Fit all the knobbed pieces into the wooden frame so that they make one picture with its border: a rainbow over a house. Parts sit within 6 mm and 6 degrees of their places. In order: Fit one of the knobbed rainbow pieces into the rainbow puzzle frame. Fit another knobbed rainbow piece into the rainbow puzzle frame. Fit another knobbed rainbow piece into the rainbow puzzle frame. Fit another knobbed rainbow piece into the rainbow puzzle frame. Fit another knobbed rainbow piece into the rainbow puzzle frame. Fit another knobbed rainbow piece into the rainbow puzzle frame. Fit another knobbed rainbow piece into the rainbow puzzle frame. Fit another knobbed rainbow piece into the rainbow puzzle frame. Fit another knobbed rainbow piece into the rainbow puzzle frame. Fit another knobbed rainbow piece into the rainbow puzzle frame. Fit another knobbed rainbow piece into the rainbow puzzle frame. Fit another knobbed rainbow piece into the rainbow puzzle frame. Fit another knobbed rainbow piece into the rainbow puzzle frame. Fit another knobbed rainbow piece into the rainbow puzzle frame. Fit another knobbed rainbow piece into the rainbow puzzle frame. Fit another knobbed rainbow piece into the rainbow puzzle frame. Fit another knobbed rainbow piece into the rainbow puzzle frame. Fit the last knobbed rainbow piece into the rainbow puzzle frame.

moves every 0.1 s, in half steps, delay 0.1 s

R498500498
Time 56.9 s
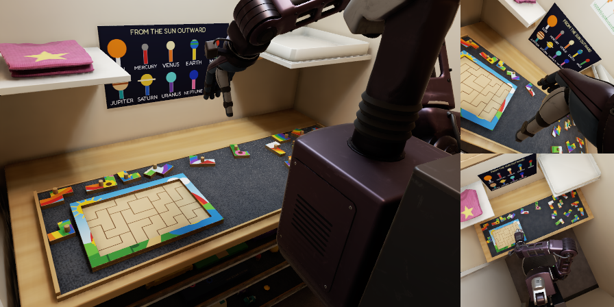C530 R497564410500600500454500589080t513490603i518589604m503590605r489590602l476588586e572503407

hold
Ri501500500r500491501l500498501
Rm501500500r500464495l502480506
Ri502500500m502500500r502446473l505455497
Rr502455456l506448474
Rl504465460
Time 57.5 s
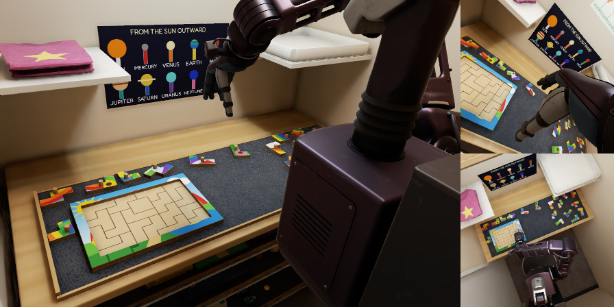C530 R497564410500600500454500589080t513490603i519589604m505590605r491537579l480545584e572503407

Rr501496480
Rl500499487
Rt500501500i500499500m500499500r500501495l500501495
R503504507t500512501i500485501m500488500
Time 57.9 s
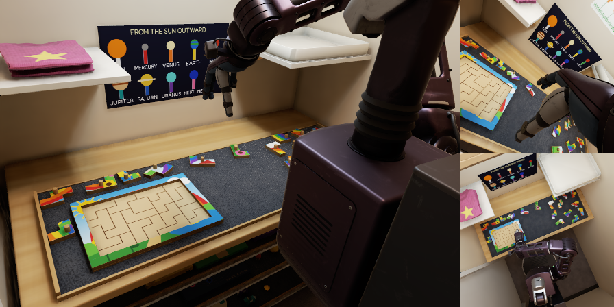C530 R497564410500600500454500589080t513489603i520589604m505590605r492533559l482532553e572503407

R509514518
R521530540500502500500t500514501i500487500m500488500
R533544565500504500500t500512500i500489500m500488500
R542554581500506500500t500513500i500488500m500488500
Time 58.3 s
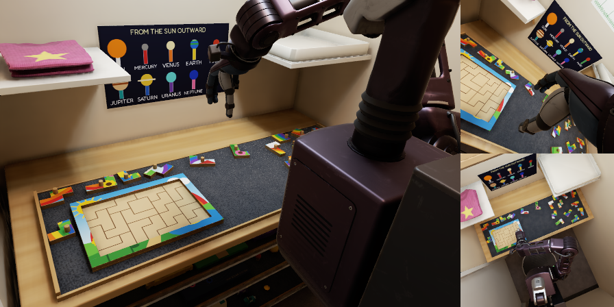C530 R500568416500600500455500589059t513503605i520573605m505577605r492534555l482533550e576506412

R546560585t500513500i500488500m500488500
R547562588502504500500t500511500i500495500m500489500e543540542
R547562588502504498500t500503500i500496500m500495500e542542538
R546560585500506498500t500503500m500496500e544550540
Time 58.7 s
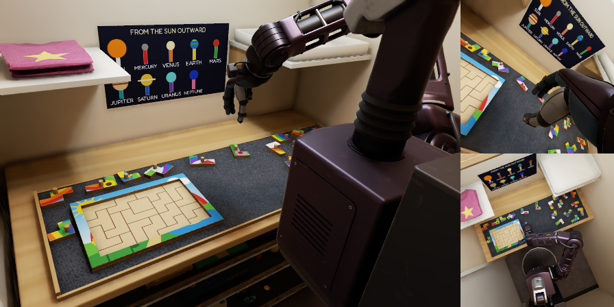C530 R510581434500600500457500590032t513517605i520562605m505562605r492534555l482533550e585515421

R546560585500506500500t500503499i500497499m500498499e548568547
R545560587t501514497i499492499m500493498r500500498l501500498e554582550
R547562588502504500500t500505499i500497499m500497499r500499500l501500500e551582542
R545560587502506500500t501511497i500494499m500494498r500500498l500500498e547580533
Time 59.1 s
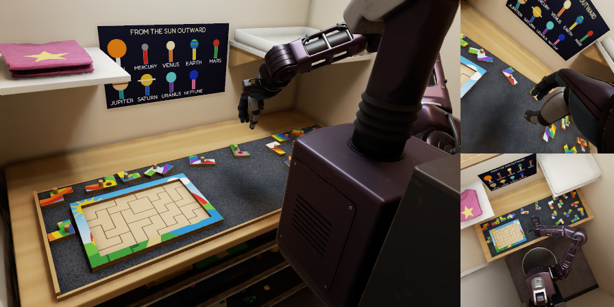C530 R520593452500600499460501592020t513524603i519556605m505557604r492534555l482533549e595530430

R546560585502506500500t499493502i501504501m500503502r500500501l500500501e542576524
R545560587502506500500m500503501e535568519
R547560588t499492502e532566514
R547560588500504500500e522560512
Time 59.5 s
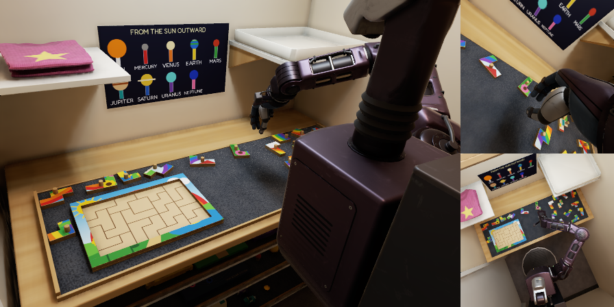C530 R529606470500600500464500593024t512521604i520558605m505558605r492534555l482533550e603544434

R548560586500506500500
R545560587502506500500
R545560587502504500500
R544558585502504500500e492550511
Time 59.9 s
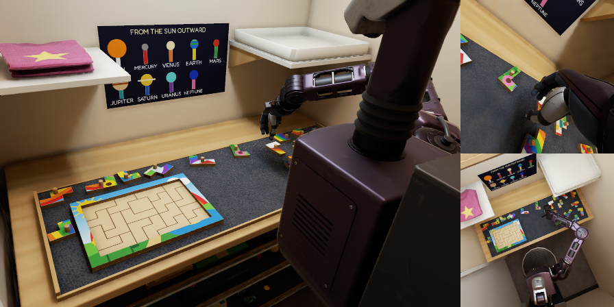C530 R540619488500600499467501594026t512520604i520559606m505559605r492534555l482533550e604554436

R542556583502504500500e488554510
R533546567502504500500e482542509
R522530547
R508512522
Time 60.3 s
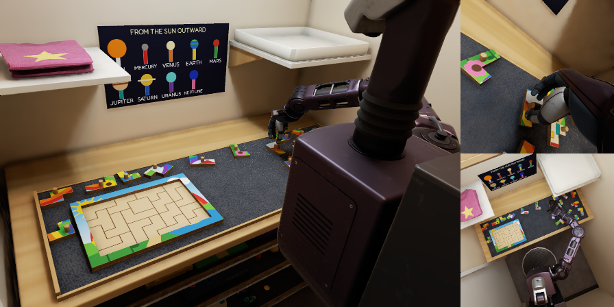C530 R548630504500600499469501595026t512520604i520559606m505559605r492534555l482533550e601563438

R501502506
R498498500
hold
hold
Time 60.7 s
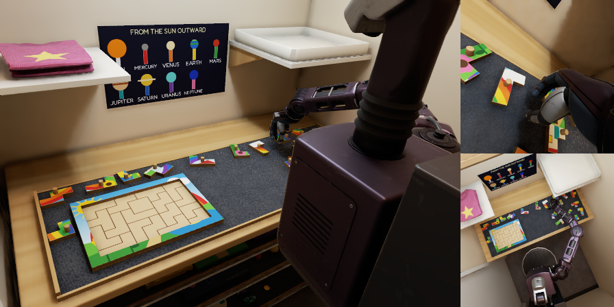C530 R549631506500600500469500595026t512520604i520559606m505559605r492534555l482533550e601563438

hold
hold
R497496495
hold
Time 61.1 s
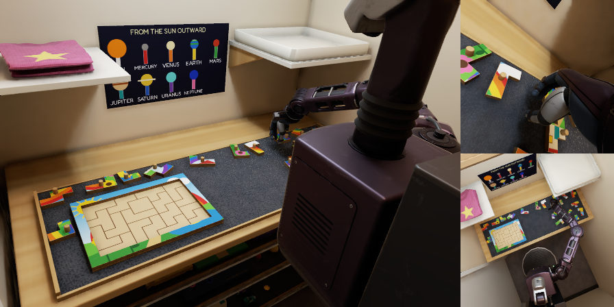C530 R549631506500600500469500595026t512520604i520559606m505559605r492534555l482533550e601563438

R499496496
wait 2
R496498497
R482498497
R464498496500496500500
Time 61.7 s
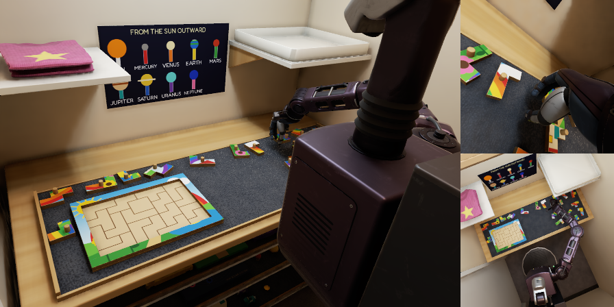C530 R548631506500600500469500595026t512520604i520559606m505559605r492534555l482533550e600563439

R436500497500492500500
R417500497500488500500
R425500497500490500500
R448498497502492500500
